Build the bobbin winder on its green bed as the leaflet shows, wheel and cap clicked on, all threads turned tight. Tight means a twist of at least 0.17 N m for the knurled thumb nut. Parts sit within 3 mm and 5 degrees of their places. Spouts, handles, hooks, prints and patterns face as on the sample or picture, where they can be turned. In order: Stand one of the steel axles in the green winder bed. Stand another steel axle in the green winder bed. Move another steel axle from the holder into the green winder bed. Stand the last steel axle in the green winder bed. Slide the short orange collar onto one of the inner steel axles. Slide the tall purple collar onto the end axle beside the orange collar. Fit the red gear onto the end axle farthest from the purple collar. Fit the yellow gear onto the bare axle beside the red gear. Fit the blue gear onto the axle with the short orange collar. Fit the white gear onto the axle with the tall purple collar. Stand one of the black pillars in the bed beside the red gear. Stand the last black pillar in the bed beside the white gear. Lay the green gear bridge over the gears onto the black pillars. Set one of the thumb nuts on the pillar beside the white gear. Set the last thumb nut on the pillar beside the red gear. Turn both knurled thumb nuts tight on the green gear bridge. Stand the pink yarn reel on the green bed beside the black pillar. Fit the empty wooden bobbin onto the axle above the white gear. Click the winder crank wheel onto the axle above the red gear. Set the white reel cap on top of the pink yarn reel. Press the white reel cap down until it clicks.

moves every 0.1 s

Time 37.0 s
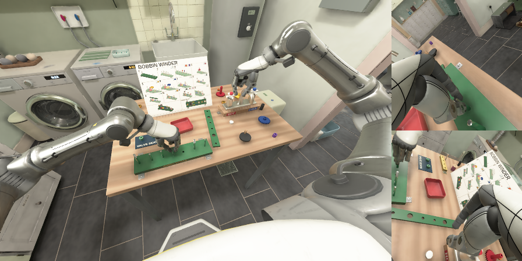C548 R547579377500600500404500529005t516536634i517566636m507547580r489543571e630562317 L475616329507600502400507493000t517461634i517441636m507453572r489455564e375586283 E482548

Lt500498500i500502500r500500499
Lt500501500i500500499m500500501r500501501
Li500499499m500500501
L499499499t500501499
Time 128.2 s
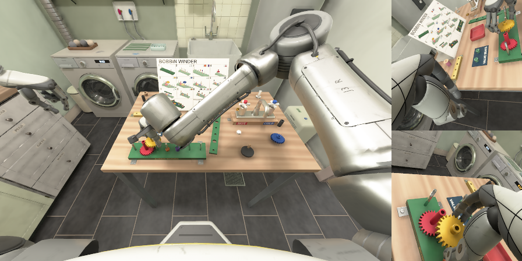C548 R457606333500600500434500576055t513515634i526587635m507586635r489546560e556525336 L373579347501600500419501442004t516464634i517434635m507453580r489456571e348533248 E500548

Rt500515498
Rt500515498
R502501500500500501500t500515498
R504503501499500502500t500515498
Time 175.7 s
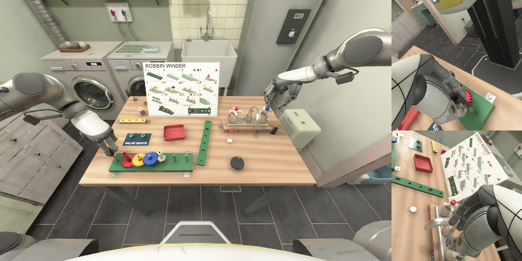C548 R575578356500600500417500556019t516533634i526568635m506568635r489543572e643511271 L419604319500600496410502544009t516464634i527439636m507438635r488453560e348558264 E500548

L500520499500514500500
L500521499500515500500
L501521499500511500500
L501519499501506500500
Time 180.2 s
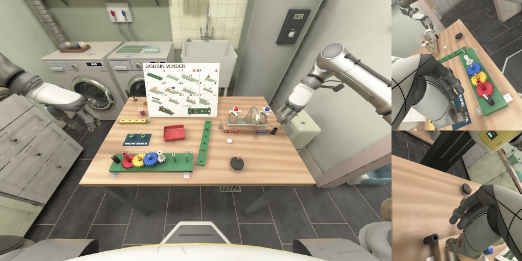C548 R598604362484598511438499422025t515530634i526571635m506571635r489543572e639561295 L406580328501600499401501486023t515469634i526430635m507430635r490457571e347532248 E500548

R501528499502474502500e490496515 L458493528501474501500
R500524499502484501500e493497511 L457497529501474501500
R500518499501494500500e496500506 L457499529501475501500
R501509499e498500503 L459500527501478501500
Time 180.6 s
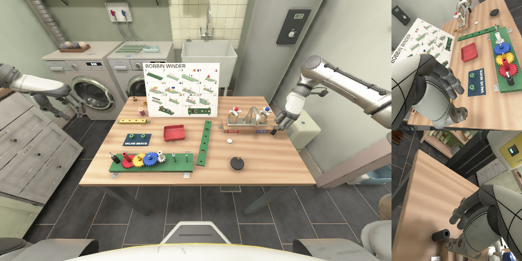C548 R598613362481598509454499411025t515530634i526571635m506571635r489543572e636559299 L388579340501600499413500451023t515469634i526430635m507430635r490457571e349525245 E500548

Re498502503 L463500524501483501500
R500499499 L473500518501491501500
L482501511501497501500
L492501505
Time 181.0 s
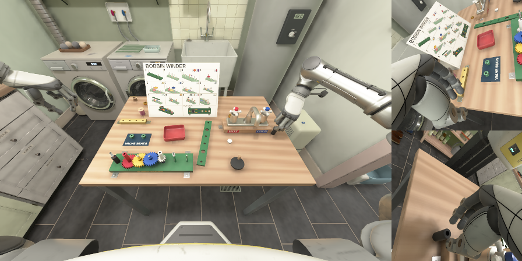C548 R598614362481598509454500411025t515530634i526571635m506571635r489543572e637560299 L378579347501600500419501441023t515469634i526430635m507430635r490457571e348531248 E500548

hold
hold
hold
hold
hold
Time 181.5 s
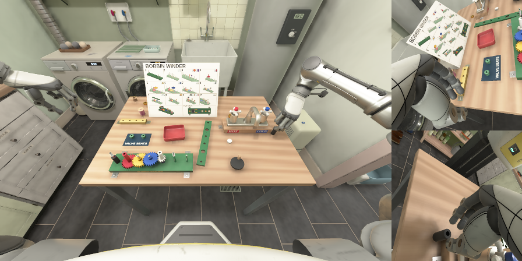C548 R598614362481598509454500411025t515530634i526571635m506571635r489543572e637560299 L378579347500600500419500441023t515469634i526430635m507430635r490457571e348532248 E500548

R500503499
R501507499
R501514499
R501517499 L500499499
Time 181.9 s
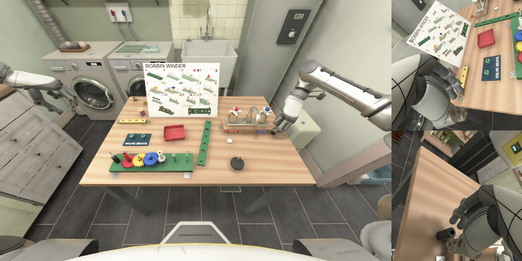C548 R598618362481598509454500411025t515530634i526571635m506571635r489543572e636561299 L378579347500600500419500441023t515469634i526430635m507430635r490457571e348532248 E500548

R501516499
R500510499
R500505499
hold
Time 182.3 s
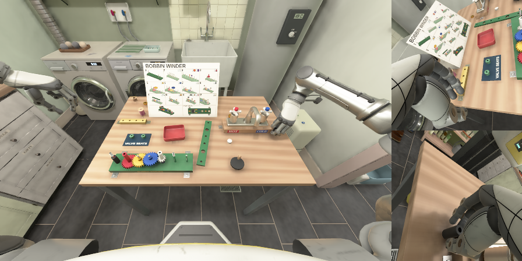C548 R598622362481598509454500411025t515530634i526571635m506571635r489543572e636564299 L378579347500600500419500441023t515469634i526430635m507430635r490457571e348533248 E500548

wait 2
Rt501504500i500498500m500497500
Rt501506500i500496500m500496500
Rm500496500
Rt501504500i500496500m500496500
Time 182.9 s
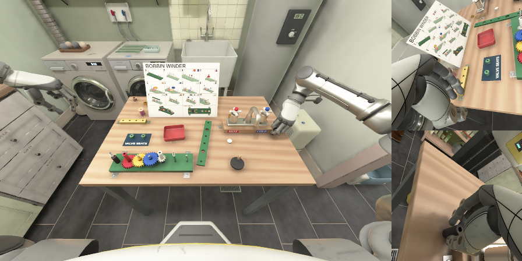C548 R598622362481598509454500411016t516535634i526568635m506567635r489543572e636564299 L378579347500600500419500441023t515469634i526430635m507430635r490457571e348533248 E500548

Rt501504500i500496500m500496500
R500498499t501504500i500496500m500496500
R500491499t500500499i499500500m501500500
R500481499t500505498i499499499m500499499r500500499
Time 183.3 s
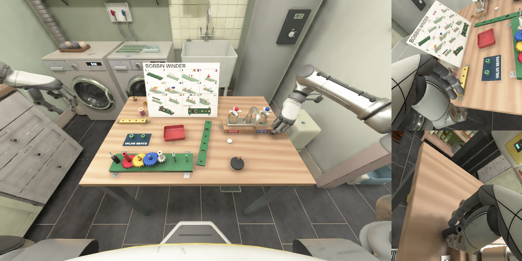C548 R598620362481598510454500411014t516536634i526566636m507565636r489543572e636563299 L378579347500600500419500441023t515469634i526430635m507430635r490457571e347533248 E500548

R501466499500501500500t501509497i499497499m500497498r500500497
R500454498500502500500t501512497i499495499m499495498e502472501
R500447499500503500500t501510497i499494498m500495498r500500497e502463501
R500444499500503500500t500509498r500500497e500466501 Le500504503
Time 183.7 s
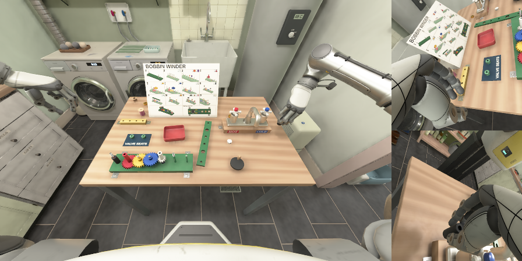C548 R598601362482598510451500413011t517539634i525566635m507565635r489544568e637553298 L378579347500600500419500441023t515469634i526430635m507430635r490457571e348533248 E500548

R501444499500503500500t500508498i499493498m500495498r500500497e498473503
R500444499500503500500t500509497i499494498r500500497
R495445497t500510497r500500497
R488448495499502501500t500510497r500501497
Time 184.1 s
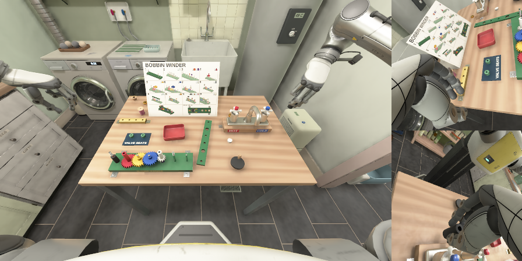C548 R597577362482598511448500415011t517538634i526565635m506564635r490544564e637541298 L378578347500600500419500441023t515469634i526430635m507430635r490457571e348532248 E500548

R477458491499503501500t500509497r500501497
R467471487t500509497
R457487484500502500500t500509497r500501498e499492500
R451500482500503500500t500510497
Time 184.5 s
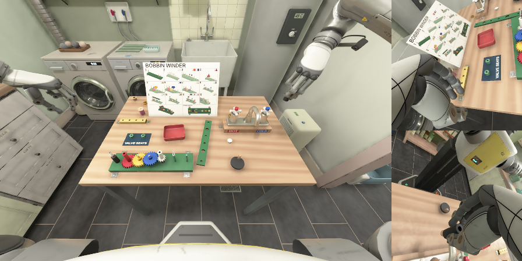C548 R582568356483598512445500417011t517538634i526565635m506564635r489545561e636537298 L378579347500600500419500441023t515469634i526430635m507430635r490457571e348533248 E500548

R449508481500503501500t500510497r499501499
R448514481500503501500t500509497r499501499
R448515481500503502500t500509497
R449515481t500509497
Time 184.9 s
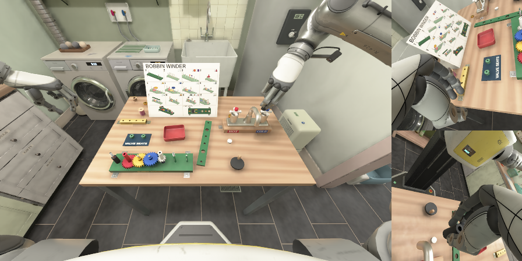C548 R561573349484598512441500419011t517538634i526565635m506564635r488546560e635538300 L378579347500600500419500441023t515469634i526430635m507430635r490457571e348532248 E500548

R449514480500502502500t500509497
R448514480500503501500t500509497
R448514481500503501500t499509498
R448514481500503501500t499509498
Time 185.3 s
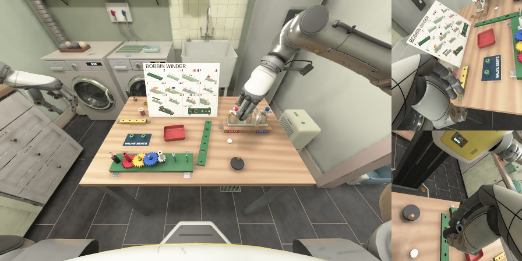C548 R540579341484598513438500421011t516538634i526565635m506564635r488546560e630542307 L378579347500600500419500441023t515469634i526430635m507430635r490457571e348532248 E500548

R449514481500503502500t499510498e480509522
R449514480500503502500t499510497e477507523
R449514480t499510497e474506524
R448514480500502501500t499510497m500496499
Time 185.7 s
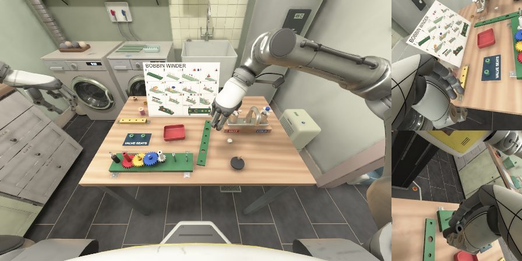C548 R518584333485598513435500424010t516538634i526565635m506564635r488546560e621543316 L378578347500600500419500441023t515469634i526430635m507430635r490457571e348532248 E500548

R448514481500503501500t499510497
R449514481500503502500t499510497
R449515480501503502500t499510497m500496498
R449514480t499510497
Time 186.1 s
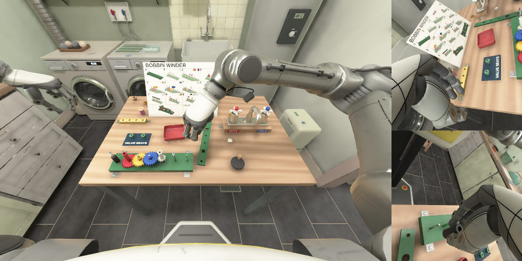C548 R497589326485598514432500427010t516538634i526565635m507564635r488546560e607547326 L378578347500600500419500441023t515469634i526430635m507430635r490457571e348532248 E500548

R451514481500501501500t499510497e458507522
R455515483500501502500t499510497
R466515487t499510497 L501499498
R479513491t499510497
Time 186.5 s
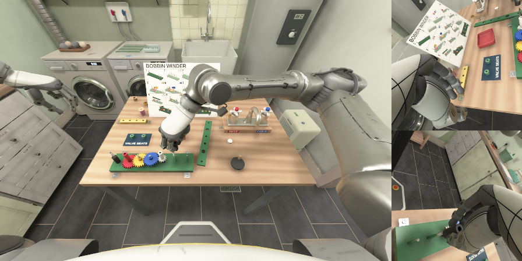C548 R481596320485598513431499427011t516538634i526565635m507564635r488546560e592550333 L378579347500600500419500441023t515469634i526430635m507430635r490457571e348532248 E500548

R491507495t499510497
R498502497t499510497
Rt499510497
Rt499510497
Rt498510497
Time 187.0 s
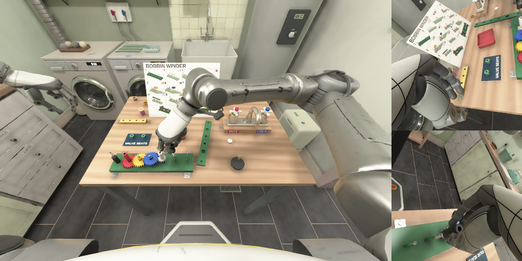C548 R479597319484598514431499427011t516538634i526565635m507564635r488546560e590552334 L378579347500600500419500441023t515469634i526430635m507430635r490457571e348532248 E500548

Rt498510497
Rt498510497
R502500499t498510497i500495499
Rt498510497
Rt498510497
Rt498509497
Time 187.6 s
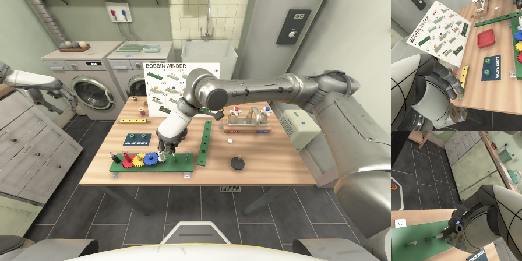C548 R479598319484598514431499427010t516538634i526565635m507564635r488546560e590552334 L378579347500600500419500441023t515469634i526430635m507430635r490457571e348532248 E500548

Rt498509496
R500500500498500498500t498510497
R499502501496500495500t498509497
R499503501495500495500t498509497
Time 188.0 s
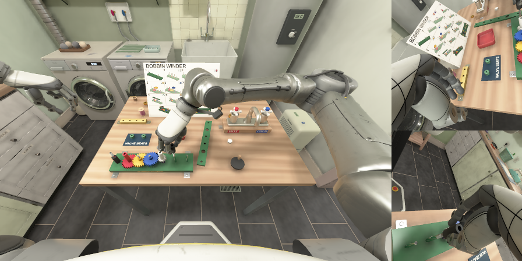C548 R479598319487599511431499427010t517538634i527565635m507564635r488546560e588552335 L378579347500600500419500441023t515469634i526430635m507430635r490457571e348532248 E500548

R500503500t498509497
R501504499t498509497
R501504499t498509497
R501503499t498509497
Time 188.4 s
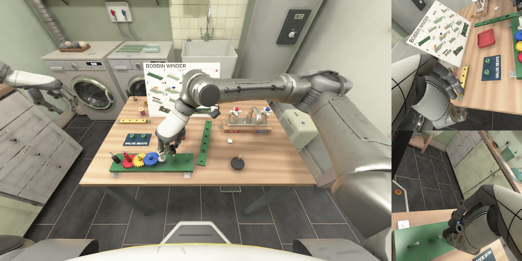C548 R479600319489599508431499427010t517538634i527565635m507564635r488546560e587553335 L378579347500600500419500441023t515469634i526430635m507430635r490457571e348532248 E500548

Rt498509497
Rt498509497
Rt498509497
Rt498509497
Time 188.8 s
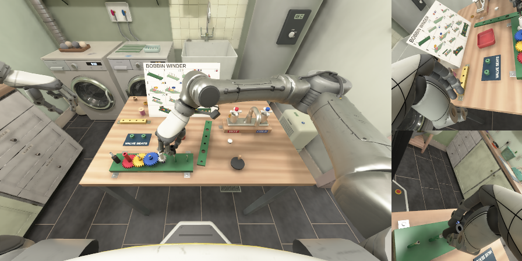C548 R479601319489599508431499427010t517538634i527565635m507564635r488546560e587553335 L378579347500600500419500441023t515469634i526430635m507430635r490457571e348532248 E500548

R501501499500500501500t498509497
R502504499499500502500t498509497
R502510499499500502500t498509497
R501515499t498509497
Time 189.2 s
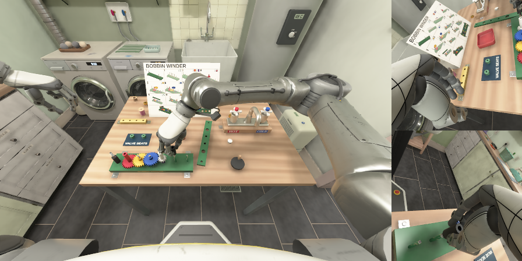C548 R479603320487599507431497427010t517538634i527565635m507564635r488546560e588555334 L378579347500600500419500441023t515469634i526430635m507430635r490457571e348532248 E500548

R501519498500500501500t498509497
R501521499t498509497
R501522499t498509497
R501521499t498509497e499510499
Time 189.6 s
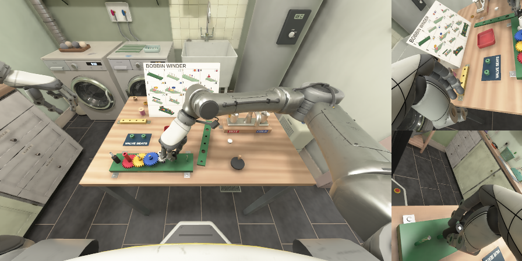C548 R479611319487599507431496427010t517538634i527565635m507564635r488546560e588562334 L378579347500600500419500441023t515469634i526430635m507430635r490457571e348532248 E500548

R501517499t498509497e499508499
R501512499t498509497i498495498
R501507499t498509497
Rt498509497
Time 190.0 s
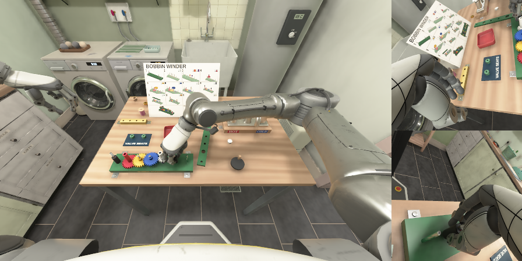C548 R479618319487599507431496427010t517538634i526565635m507564635r488546560e588565333 L378579347500600500419500441023t515469634i526430635m507430635r490457571e348532248 E500548

Rt498509498
Rt498509498
Rt498509498
Rt498509497 Lt500501501i500498501
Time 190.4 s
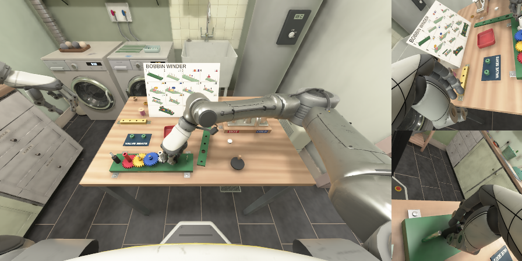C548 R479618319487599507431496427011t516538634i526565635m507564635r488546560e588565333 L378579347500600500419500441023t515469634i526430635m507430635r490457571e348532248 E500548

Rt498509497 Lt498510502i499488503m499508494
Rt498509497 Lt496524502i497473502m498520475
Rt498509497 Lt495534499i494466499m499522458
Rt498509497 Lt495531497i494471496m499512460
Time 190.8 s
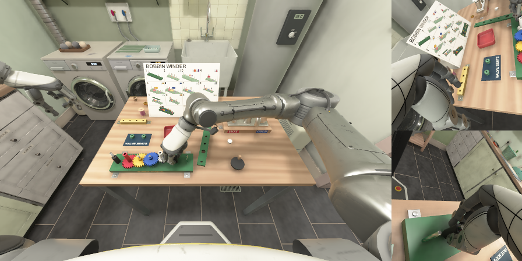C548 R479618319487599507431496427011t516538634i526565635m507564635r488546560e588565333 L378579347500600500419500441048t512491636i523404638m505450610r490457571e348532248 E500548

Rt498509497 Li496484497m501504474
Rt498509497 Li496494498m501500487
Rt497509498 Lm501500493
Rt497509498
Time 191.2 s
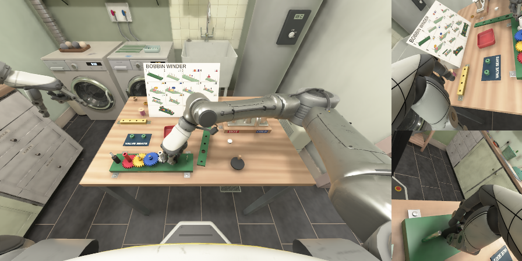C548 R479618319487599507431496427011t516538634i526565635m507564635r488546560e588565333 L378579347500600500419500441073t509510633i517388634m506453582r490457571e348532248 E500548

Rt497509497m500497499
Rt498506498i500496499m500498499 L503499499t501496500i500506501
Rt499502500i500499500m500499500 L510499499500501500500t501493501i500510501
Rt500499500i500501500m500501500 L520499499500503500500t502491501i500512501
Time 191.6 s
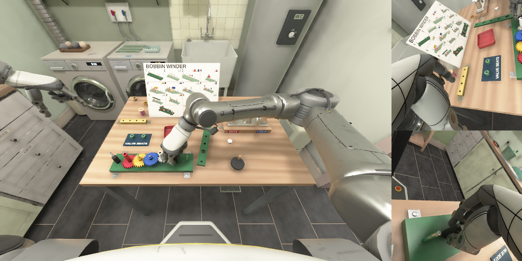C548 R479618319487599507431496427011t516537634i526566635m507564635r488546560e588565333 L380579347500600500419500442066t509506634i517394635m507453581r490457571e348533249 E500548

L534499500500506500500t502490500i500510500
Rt500499500i500501500m500501500 L545498501500507500500t502489500i500510497
Rt500499500i500501500m500501500 L552498501500508500500t502490497i500510493
Rt499497500i500504500m500504500 L555499501500509500500t502491494i500510491
